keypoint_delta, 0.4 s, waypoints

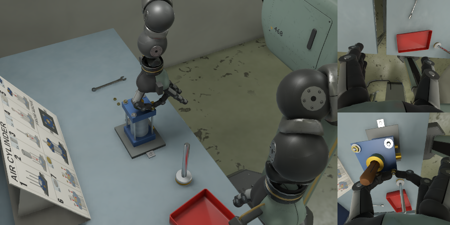R -19 841 831, 1 100 0, 90 0 43, 5, tips 0 -12 129, 23 100 132, 0 11 131, -23 98 133. L 193 656 336, 0 100 0, -47 0 88, 126, tips 0 76 145, 23 -74 147, 0 -74 147, -23 -74 147. Base. Camera 996, 3 72 69, 100 -4 0

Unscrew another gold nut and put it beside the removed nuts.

R501500501511501493485501507t500507496i500490508m500487492r500492506 L500500500500500499500500499 B500500500
